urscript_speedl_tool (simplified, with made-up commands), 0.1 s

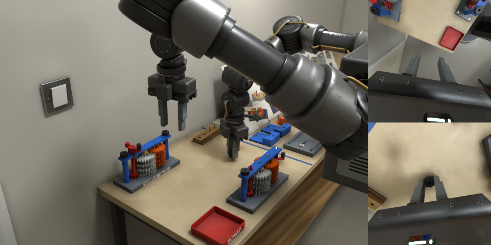R 165 660 1143, 0 100 0, 47 0 -88, 22. L -34 389 828, 0 100 0, 87 0 -50, 41. Base. Camera 1487, -1 42 91, 100 2 0

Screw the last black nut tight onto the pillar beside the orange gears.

right: speedl(in_tool([0.005, 0.025, -0.131, 0.01, -0.01, -0.61]), a=5)
right: rq_move(254)
left: speedl(in_tool([0.000, 0.000, 0.000, 0.00, 0.00, 0.00]), a=5)
left: rq_move(158)
set_base([0.000, 0.000, 0.00])
